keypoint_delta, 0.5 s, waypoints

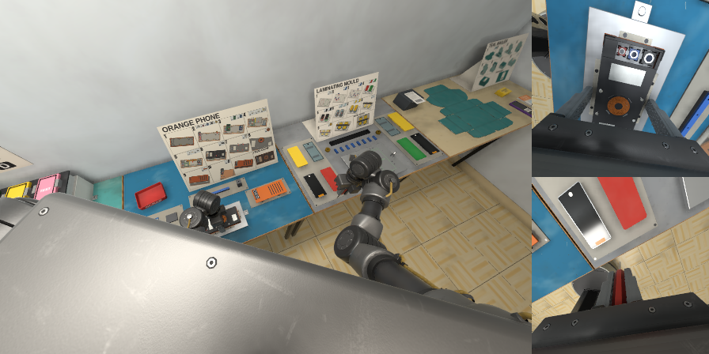R 328 701 343, 0 100 0, 99 0 11, 16. L -211 813 256, 0 100 0, -38 0 92, 94. Base. Camera 841, 0 86 51, 100 0 0

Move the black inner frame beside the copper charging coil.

R500500500515500502485500498 L499499500510501476491501523 B500500500
